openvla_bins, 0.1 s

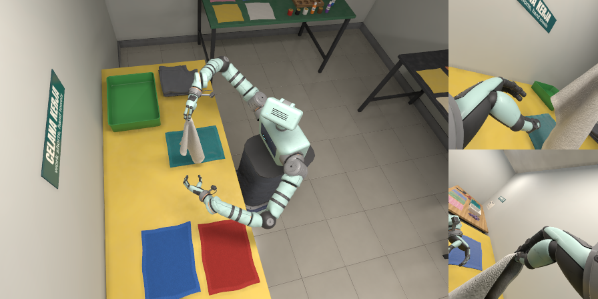R -176 -152 1297, -27 87 41, -24 35 -91, 0, tips 13 35 104, 18 41 105, 3 42 106. L -165 147 1413, -12 -71 69, 99 -5 13, 50, tips 13 -8 104, 17 -71 105, 4 -71 105. Base. Camera 1532, 9 -49 -87

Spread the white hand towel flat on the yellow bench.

130 128 128 128 122 117 0 128 128 128 128 128 128 128 128 128 129 129 127 128 126 127 158 128 128 128 128 128 128 128 128 128 128 128 128
